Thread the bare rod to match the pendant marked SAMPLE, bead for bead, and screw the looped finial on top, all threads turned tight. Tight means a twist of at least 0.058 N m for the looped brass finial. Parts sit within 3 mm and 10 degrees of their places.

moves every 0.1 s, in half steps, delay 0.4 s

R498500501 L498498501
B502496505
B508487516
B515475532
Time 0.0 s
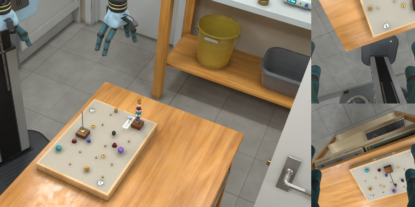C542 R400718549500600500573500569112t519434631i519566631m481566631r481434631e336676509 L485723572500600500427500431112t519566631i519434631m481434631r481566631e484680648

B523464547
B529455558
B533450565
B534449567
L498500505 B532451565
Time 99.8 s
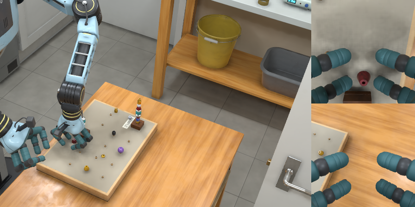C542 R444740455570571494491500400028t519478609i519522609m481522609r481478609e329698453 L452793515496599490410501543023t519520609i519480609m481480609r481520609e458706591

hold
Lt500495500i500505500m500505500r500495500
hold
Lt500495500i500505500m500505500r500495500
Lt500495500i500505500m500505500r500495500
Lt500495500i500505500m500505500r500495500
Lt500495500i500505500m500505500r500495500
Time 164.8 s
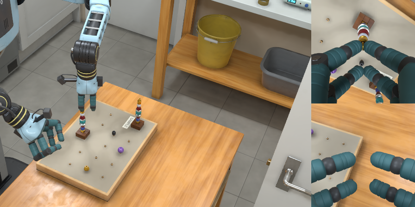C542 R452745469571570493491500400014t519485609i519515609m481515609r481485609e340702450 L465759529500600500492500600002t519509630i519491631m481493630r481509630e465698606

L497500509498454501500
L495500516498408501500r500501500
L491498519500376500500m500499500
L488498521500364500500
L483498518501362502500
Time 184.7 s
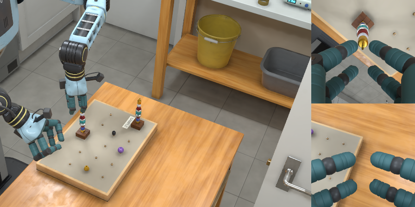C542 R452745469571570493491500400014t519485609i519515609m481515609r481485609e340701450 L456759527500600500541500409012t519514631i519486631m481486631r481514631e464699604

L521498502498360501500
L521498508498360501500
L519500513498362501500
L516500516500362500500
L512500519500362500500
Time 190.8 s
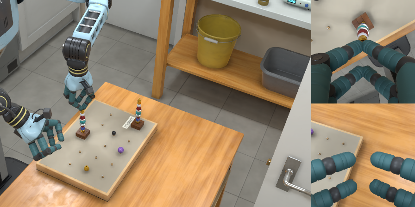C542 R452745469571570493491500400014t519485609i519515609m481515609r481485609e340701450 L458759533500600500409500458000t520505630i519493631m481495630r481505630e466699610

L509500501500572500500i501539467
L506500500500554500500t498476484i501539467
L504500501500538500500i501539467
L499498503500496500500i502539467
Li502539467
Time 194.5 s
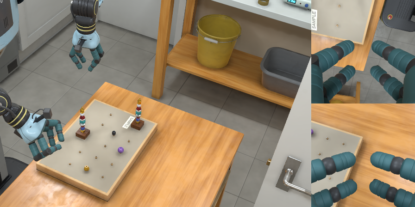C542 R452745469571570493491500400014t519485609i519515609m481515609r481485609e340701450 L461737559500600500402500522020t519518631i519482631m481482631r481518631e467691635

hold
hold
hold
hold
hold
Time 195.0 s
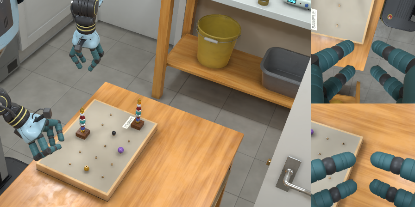C542 R452745469571570493491500400014t519485609i519515609m481515609r481485609e340701450 L461737559500600500402500522020t519518631i519482631m481482631r481518631e467691635

hold
hold
hold
hold
hold
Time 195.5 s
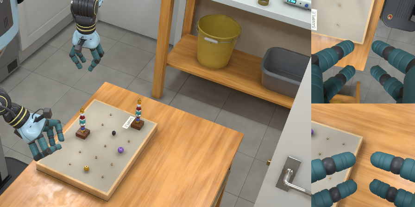C542 R452745469571570493491500400014t519485609i519515609m481515609r481485609e340701450 L461737559500600500402500522020t519518631i519482631m481482631r481518631e467691635

done
